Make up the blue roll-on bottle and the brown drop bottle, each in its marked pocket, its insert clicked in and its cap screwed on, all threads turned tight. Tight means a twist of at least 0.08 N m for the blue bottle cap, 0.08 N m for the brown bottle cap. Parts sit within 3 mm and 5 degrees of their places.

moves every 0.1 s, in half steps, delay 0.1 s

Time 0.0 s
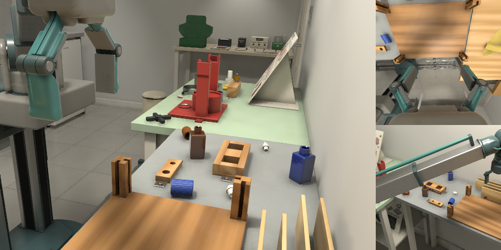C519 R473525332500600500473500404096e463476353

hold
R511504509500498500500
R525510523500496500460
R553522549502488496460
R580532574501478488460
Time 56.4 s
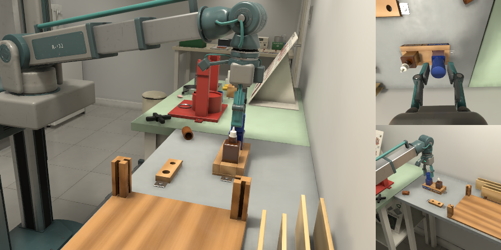C519 R533561441500600500527500596042e511509453

R500500500500494500500
R500500500500464500500
R500500500500428500500
R500500500500394500500
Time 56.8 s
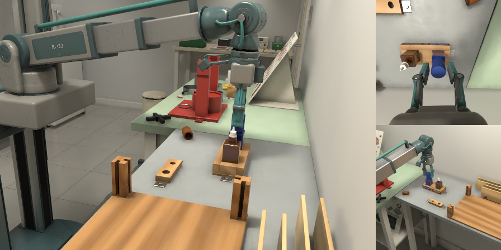C519 R533561441500600500517500599042e511509453

R500500500500374500500
R500500500500364500500
R500500500500362500500
R500500500500362500500
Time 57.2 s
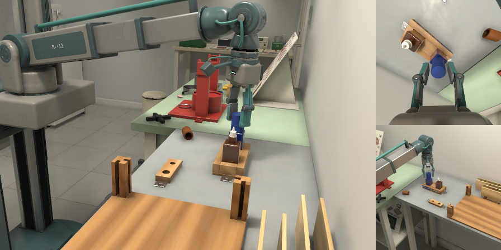C519 R533561441500600500448500585042e511509453

R500500500500366500500
R500500500500390500500
R500500500502420500460
R500500500502454500460
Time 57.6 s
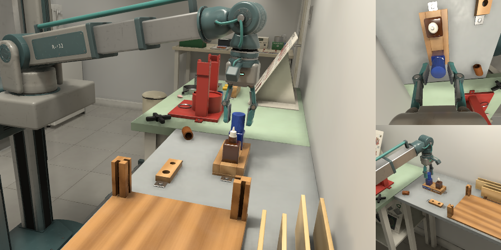C519 R533561441500600500404500529042e511509453

R500500500500478500460
R500502500500492500466
hold
hold
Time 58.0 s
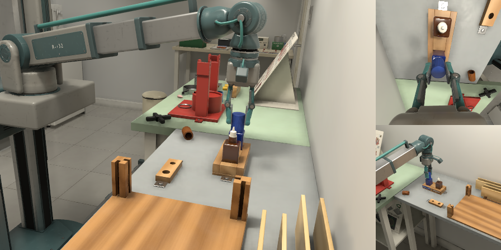C519 R533561441500600500401500515030e511509453

hold
hold
R500502500500538500500
R500502500500574500500
R500502500500610500500
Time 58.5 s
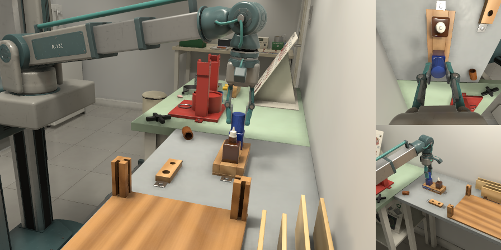C519 R533561441500600500403500525030e511509453

R500502500500626500500
R500502500500636500500
R500502500500638500500
R500502500500640500500
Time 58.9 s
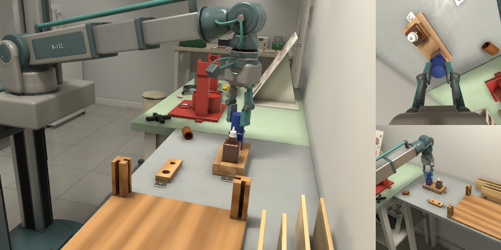C519 R533561441500600500444500583030e511509453

R500500500500636500500
R500500500500612500500
R498500500500582500500
R498500500500548500500
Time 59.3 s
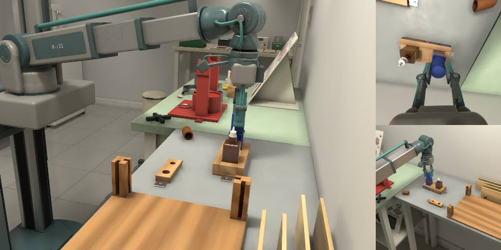C519 R533561441500600500512500599030e511509453

hold
hold
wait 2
R500500500500502502519
hold
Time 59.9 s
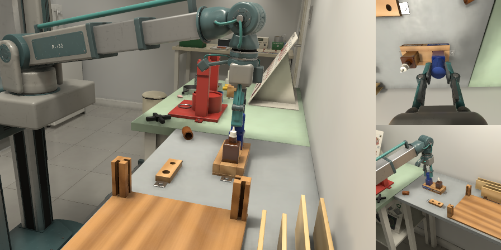C519 R532561441500600500526500596030e511509453

hold
hold
hold
hold
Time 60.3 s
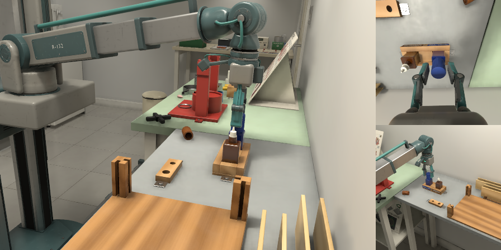C519 R532561441500600500527500596048e511509453

R500490500498498498500
R500470500496494494500
R489454515492474492496
R470448540486440493500
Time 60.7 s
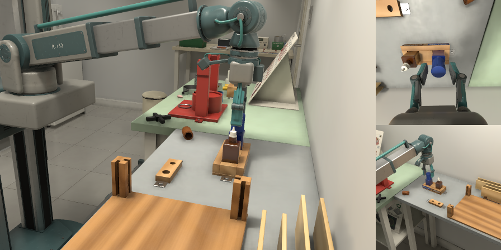C519 R532560441501600499526501597049e511508454

R450460565480406495500
R437484582476386501500
R433506586474378507500
R431522588475374511500
